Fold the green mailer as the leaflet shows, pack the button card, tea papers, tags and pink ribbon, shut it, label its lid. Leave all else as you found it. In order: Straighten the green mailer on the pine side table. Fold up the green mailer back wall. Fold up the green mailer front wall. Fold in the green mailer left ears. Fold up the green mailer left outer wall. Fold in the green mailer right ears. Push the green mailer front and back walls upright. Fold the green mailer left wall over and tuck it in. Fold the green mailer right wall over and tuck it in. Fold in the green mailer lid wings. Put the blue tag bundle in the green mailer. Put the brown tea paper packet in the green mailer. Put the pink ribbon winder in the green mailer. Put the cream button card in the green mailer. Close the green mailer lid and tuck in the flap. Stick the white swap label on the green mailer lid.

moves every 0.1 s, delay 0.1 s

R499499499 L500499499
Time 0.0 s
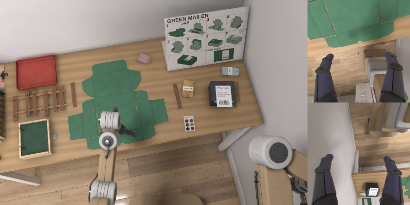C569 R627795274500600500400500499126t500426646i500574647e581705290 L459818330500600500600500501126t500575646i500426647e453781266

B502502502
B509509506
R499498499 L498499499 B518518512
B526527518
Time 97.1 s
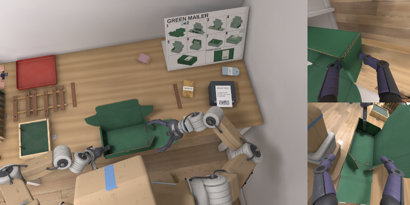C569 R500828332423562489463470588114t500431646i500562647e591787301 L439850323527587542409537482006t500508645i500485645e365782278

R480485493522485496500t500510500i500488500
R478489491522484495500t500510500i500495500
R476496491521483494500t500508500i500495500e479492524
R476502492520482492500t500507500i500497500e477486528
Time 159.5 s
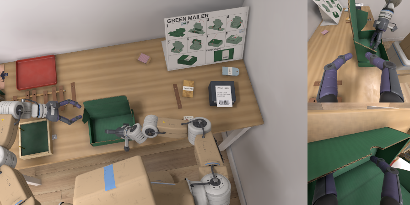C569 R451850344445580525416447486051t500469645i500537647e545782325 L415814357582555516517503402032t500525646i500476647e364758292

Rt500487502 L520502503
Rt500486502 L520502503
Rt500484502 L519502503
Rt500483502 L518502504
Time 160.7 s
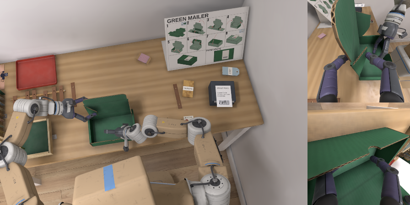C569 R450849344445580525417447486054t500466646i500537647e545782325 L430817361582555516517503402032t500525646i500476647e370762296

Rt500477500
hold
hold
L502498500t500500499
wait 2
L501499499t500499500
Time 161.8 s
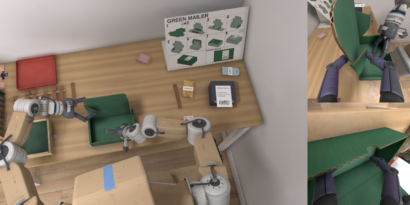C569 R450849343445579525417446486056t500465645i500537647e545782325 L430818361582555516517503402026t500525646i500483646e371762296

Lt500492499i500506498
Li500507498
Lt500494499i500509497
L501498498t500494498i500510496
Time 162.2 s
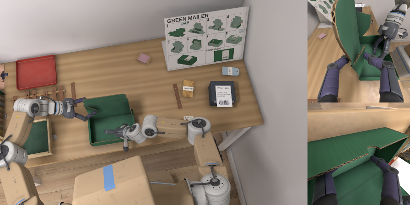C569 R450849343445579525417446486055t500465645i500537647e545782325 L430818361582555516517503402017t500519645i500485645e371762296

Lt500493498i500511496
Lt500492497i500511496
Lt500492497i500511496
Lt500492497i500511496
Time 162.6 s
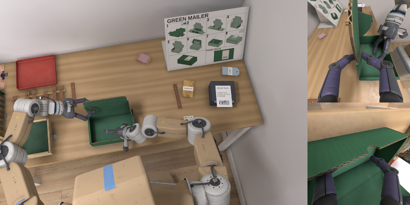C569 R450849343445579525417446486055t500465645i500537647e545782325 L430818361582555516517503402008t500515644i500491644e371762296

Lt500492497i500512495
Lt500491497i500513494
Lt500496499i500506498
Lt500497500i500504499
Li500504499
hold
Li500504499
Lt500499499i500502499
Lt500501500i500501500
Lt500502500i500498500
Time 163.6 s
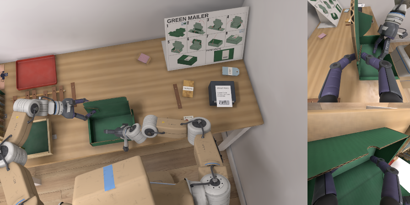C569 R450849343445579525417446486056t500465645i500537647e545782325 L429817361582555516517503402005t500513645i500491645e371762296

Lt500504500i500496500
Lt500506500i500491500
Lt500507501i500490501
Lt500506501i500490501
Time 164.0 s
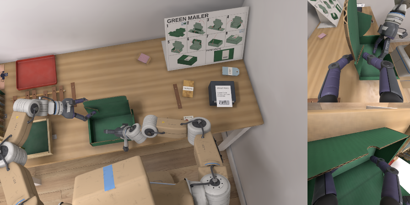C569 R450849343445579525417446486056t500465645i500537647e545782325 L429817361582555516517503402015t500518645i500487645e371762296

Lt500505501i500496501
L498497498
L492496496
L486494494t500499500
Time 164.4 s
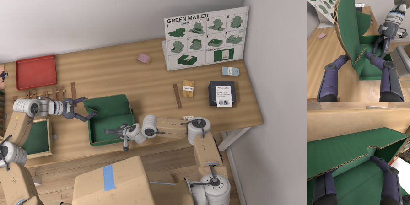C569 R450849343445579525417446486056t500465645i500537647e545782325 L429817361582556516517503402030t500525646i500479646e370762296

L484493493
L482492493t500498499
L482491493t500498499
L479490493t500498499i500502499
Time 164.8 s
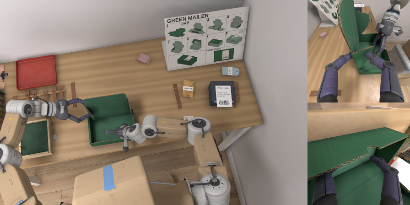C569 R450849343445579525417446486056t500465645i500537647e545782325 L422815359582555516517503402029t500525646i500479646e367760294

L477488492t500494499i500508498
L482490493t500498500i500500501
L492494496t500498499i500504499
Rt500479500 Lt500501501i500496501
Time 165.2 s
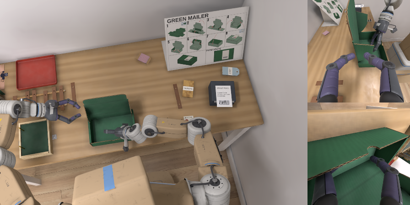C569 R450849343445579525417446486056t500464645i500537647e545782325 L413811357582555516517503402020t500520645i500483645e363756292

hold
hold
hold
Rt500479501 L498495496505506501500t500506500i500493500
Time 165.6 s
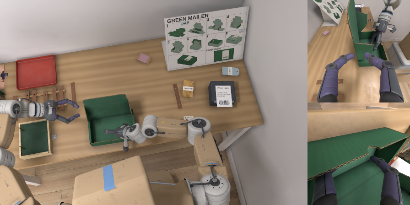C569 R450849344445579525417446486055t500465645i500537647e545782325 L412811357582555516517503402024t500521646i500481646e363756292

L494492494510512501500t500516500i500483500
L491490493513515501500t500515500
L491490494513514502500
L491490497514514502500e509484510
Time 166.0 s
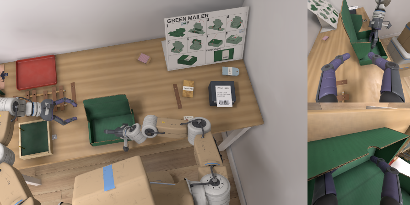C569 R450849344445579525417446486055t500465645i500537647e545782325 L410809355583554511504514401050t500534646i500467647e365751295

L493491501513514502500e514485513
L500494504513513502500e514491511
L509498505513510502500
L518503505511506501500
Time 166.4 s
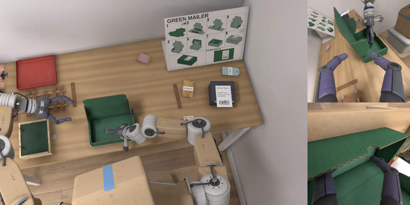C569 R450849344445579525417446486055t500465645i500537647e545782325 L406806356583555505485533407058t500537646i500463646e369746298

L524506504509502501500
L526507503507500501500
L526506502505500501500
L527504502
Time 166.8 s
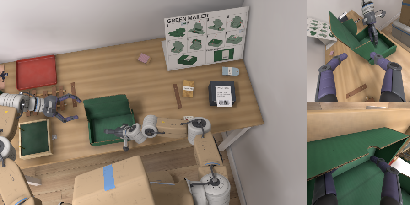C569 R450849344445579525417446486055t500465645i500537647e545782325 L415809358583555508479545413058t500537646i500463646e368749297

L527502502501500500500
L526499502505500500500
L523497502512501500500
L517494502517502500500
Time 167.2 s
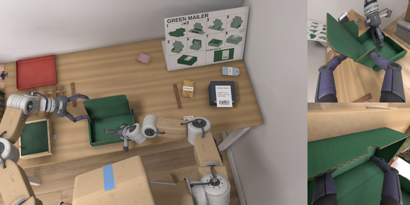C569 R450849344445579525417446486055t500465645i500537647e545782325 L424810359583555509478547414058t500537646i500463646e368753297

L513494502519502500500
L511494502520503500500
Rt500479502 L509495502519504500500
L507495501519504500500
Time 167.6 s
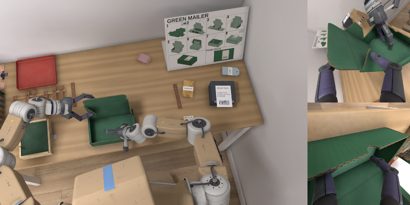C569 R450849343445579525417446486056t500465645i500537647e545782325 L431808361584551521475568431058t500538646i500463646e363758291

L506495500519505500500
L505495499520506500500
L504495499519506500500
Rt500479500 L503496497519507501500t500498500
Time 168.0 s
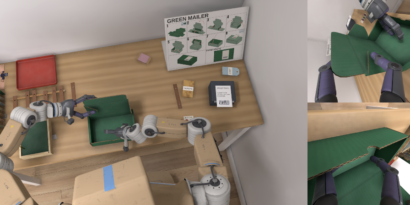C569 R450849343445580525417447486055t500465646i500537647e545782325 L433807361585544527471584454060t500539646i500463646e360761288

L503496496518507502500
L503497495518508502500t500497500
L503498495518508502500
L502498495519508503500e498499499
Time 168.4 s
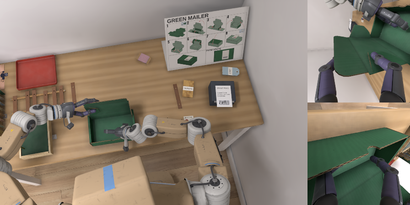C569 R450849344445580525417447486055t500465646i500537647e545782325 L434806360588538529466592479060t500540646i500463646e358762285

Rt500479500 L502499495520508503500t500496499e498497499
L501500496520509504500t500496499e500499500
L501503495520509505500t500495499e500499501
L501507495519509505500e502501502
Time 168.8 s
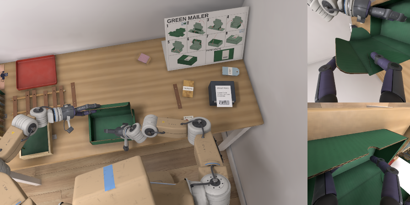C569 R450849344445579525417447486056t500464645i500537647e545782325 L434807358590535527462592506059t500539646i500463647e357762284

L501511496517508505500i500501500
L501516497513506504500
Rt500481500 L502520498508503503500t500503501
L502524499502501501500t500507502i500506500
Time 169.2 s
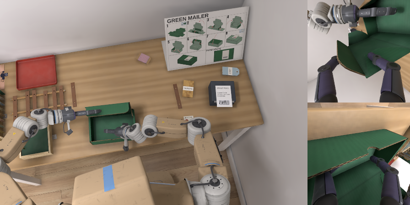C569 R450849344445579525417447485057t500463645i500537647e545781325 L434811356591534525460586530055t500530644i500458647e358763284

L502521500498499500500t500508502i500509500
Rt500481501 L502500501497498500500t500497500i500506500
Rt500481501 L501476501497498500500t500491499i500511500
L500469501493496499500t500487497i500515498
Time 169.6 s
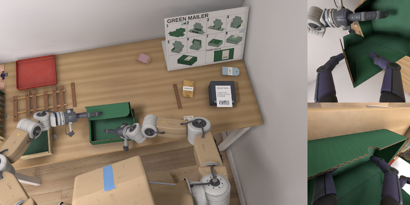C569 R450849344445579525417447485056t500464645i500537647e545782325 L434816356591533526460587530062t500536646i500457647e360766285

Rt500482501 L497474501489495497500t500492498i500512498
L486478495489495497500t500494500i500509499
L474478488492496497500i500504500
L466480483i500501501
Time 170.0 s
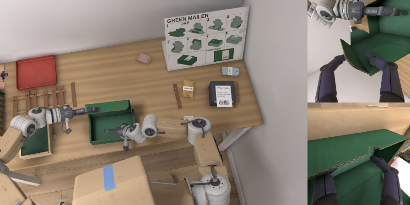C569 R450849344445579525417447486056t500464645i500537647e545782325 L432805356590534527461591516037t500523644i500470645e356761282

Rt500482502 L464482481t500512501i500496501
L463482480t500516501i500492501
L466483481
Rt500482501 L479489488
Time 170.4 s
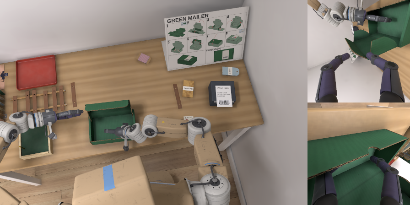C569 R450849344445579525417447485056t500464645i500537647e545782325 L418799350590533528462592513042t500528645i500469646e347756272

L494495495
hold
hold
R504486492499501500500t500482501
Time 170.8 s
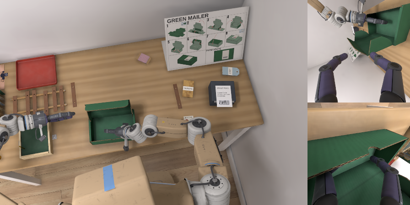C569 R450849344445580525417447485056t500464646i500537647e545782325 L411795347590533528462592513057t500537646i500464647e345754269

R504464487499503500500
R503448487499504501500t500494500e498482511
R508446488499503501500t500510500
R523457492500502502500t500514499
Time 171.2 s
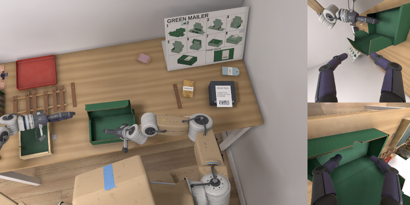C569 R452834340446580526416446489071t500449647i500537647e546778327 L411795347590533528462592513057t500537646i500464647e345754269

R540469498500501504500
R551478501499500505500
R556483503499500504500t500502500
R556488504499501503500
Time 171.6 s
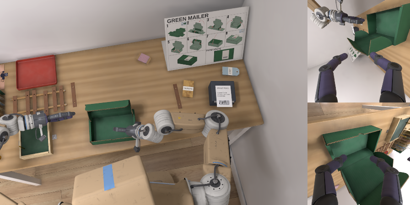C569 R467823339442577527419442490059t500462646i500537647e559773329 L411795347590533528462592513057t500537646i500464647e345754269

R556492506498502501500
R555497508498503498500
R554502509498504495500
R553506510498506493500
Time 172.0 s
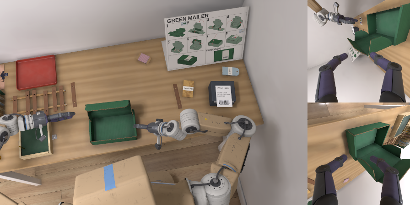C569 R490820342443577527419442494058t500462646i500537647e583769322 L411795347590533528462592513057t500537646i500464647e345754269

R554508511497506492500e529482486
R553508511497506491500
R552507510497506491500
R554507510498506491500
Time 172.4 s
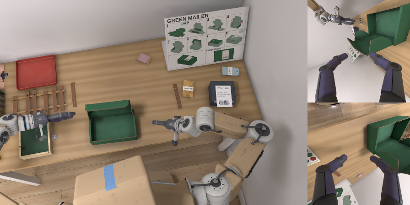C569 R512824346454584528413451504058t500462646i500537647e596763316 L411795347590533528462592513057t500537646i500464647e345754269

R553507510498506492500
R552507510498506492500
R553507510497507492500
R553507509497507491500 L500499499
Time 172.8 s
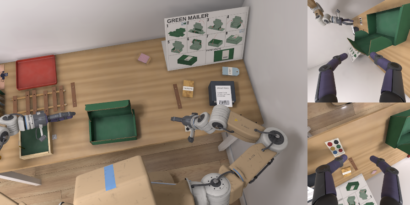C569 R531827350465589529409460512058t500462646i500537647e605757308 L411795347590533528462592513057t500537646i500464647e345754269

R552507509498506491500
R553506509498506492500
R550505508498506492500
R532503505
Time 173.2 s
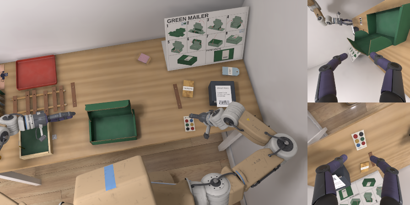C569 R553830353478593528407472521058t500462646i500537647e610753301 L411795347590533528462592513057t500537646i500464647e345754269

R511500501
R501499499
hold
hold
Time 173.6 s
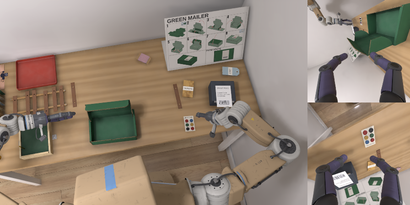C569 R562831355483595527406476525058t500462646i500537647e612752299 L411795347590533528462592513057t500537646i500464647e345754269

hold
R499499499 L499499498
R498499499
hold
hold
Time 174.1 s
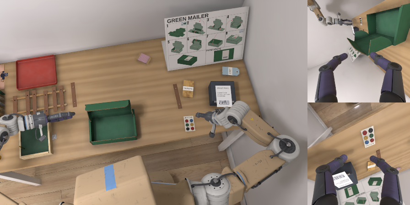C569 R561832355483595527406476525058t500462646i500537647e611752300 L411795346590533528462592513057t500537646i500464647e345754269

hold
B501498504
B505490516
B511480533
L502499501 B518470549
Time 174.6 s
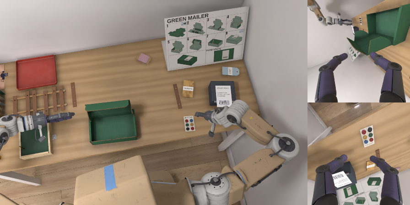C569 R560831357483595527406476523058t500462646i500537647e612752303 L410795346590533529462592512057t500537646i500464647e346754267

B522463561
B524459567
L501498499 B523461565
R499497497 L499498497500500500500 B521465559
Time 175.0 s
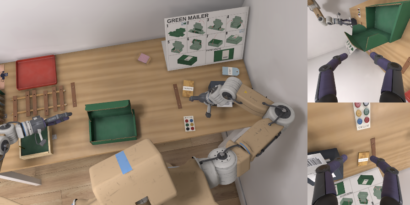C569 R554832380478595524403476508058t500462646i500537647e613753334 L407796345584534543460592506057t500537646i500464647e356754257

B516474544
B510483527
hold
hold
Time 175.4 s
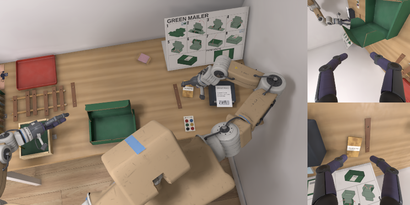C569 R546832397475595521403476495058t500462646i500537647e610752360 L405795344577534553460592500057t500537646i500464647e366754249

hold
hold
hold
L501499500
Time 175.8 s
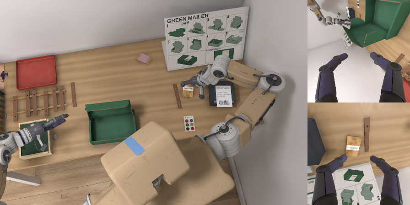C569 R545831397475595521403476494058t500462646i500537647e610752361 L404795343577533554460592500057t500537646i500464647e366754249

hold
hold
hold
hold
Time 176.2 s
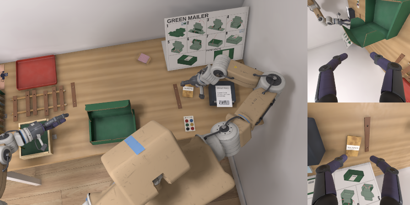C569 R545832398475595521403476494058t500462646i500537647e610752361 L404795343577534554460592500057t500537646i500464647e366754249

R518493509500502498500t500495500i500505500
R536488518500503496500t500483500i500517500
R546488523500503495500t500476500i500527500
R547491523500504494500
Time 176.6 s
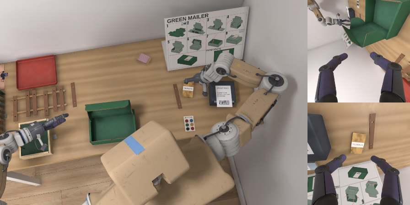C569 R550830400477595521403478496063t500460646i500539647e612750359 L404796343577534554460592500057t500537646i500464647e366754249

R547496524500504494500t500488500
R546500524500504494500t500493500
R547504524501504494500
R546507522501504494500t500499500
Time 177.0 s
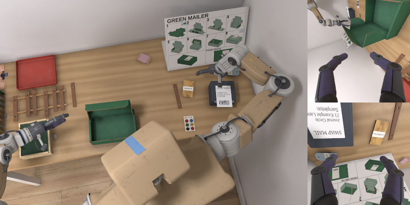C569 R570828410486597522401485501111t500436646i500563647e615748357 L404795343577534554460592500057t500537646i500464647e366754249

R546511523500504494500t500501500
R545513523500504494500
R542517522501504494500
R540522520501504494500
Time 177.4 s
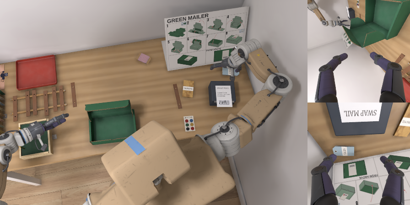C569 R591832421495598521400493507113t500434646i500564647e613749358 L404795343577534554460592500057t500537646i500464647e366754249

R529532514501503495500
R518539509
R508528503
hold
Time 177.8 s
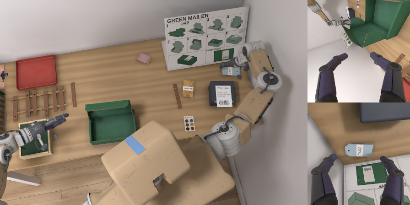C569 R604845427501598522401499511113t500435646i500564647e607756362 L404795343577534554460592500057t500537646i500464647e366754249

R499500499
hold
hold
hold
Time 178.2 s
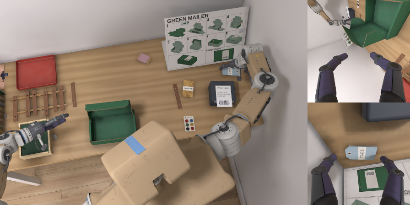C569 R605848428502597522401500511113t500435646i500564647e606757363 L404795343577534554460592500057t500537646i500464647e366754249

hold
R499498498
hold
R499498499
R499498499
hold
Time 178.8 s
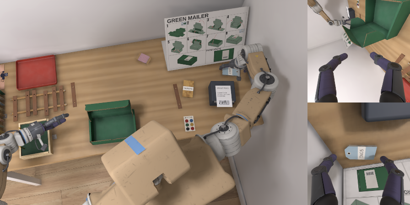C569 R605848428502597522401500511113t500435646i500564647e606757363 L404795343577534554460592500057t500537646i500464647e366754249

hold
R487487491
R475475484
R468469480
R470471481
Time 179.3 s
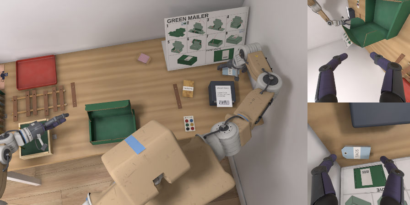C569 R600844425502597523401500511113t500435646i500564647e609755361 L404795343577534554460592500057t500537646i500464647e366754249

R481481488
R493491495
R499498498
hold
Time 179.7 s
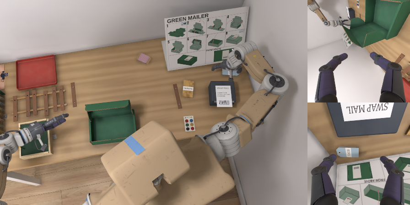C569 R592837421503597523401500511113t500435646i500564647e612751359 L404795343577534554460592500057t500537646i500464647e366754249

hold
hold
hold
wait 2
R513507508
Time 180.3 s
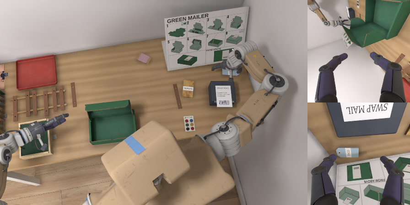C569 R592837421502597522401500511113t500435646i500564647e612751359 L404795343577534554460592500057t500537646i500464647e366754249

R526516516500499500500
R530523519500498500500
R524524516
R515523509501499499500
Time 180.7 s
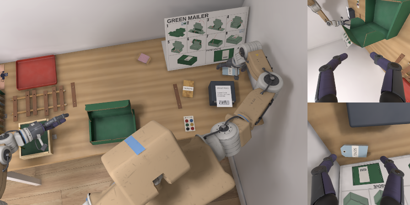C569 R601844427501598522400499509113t500435646i500564647e608755361 L404795343577534554460592500057t500537646i500464647e366754249

R507519503
R502511499
hold
hold
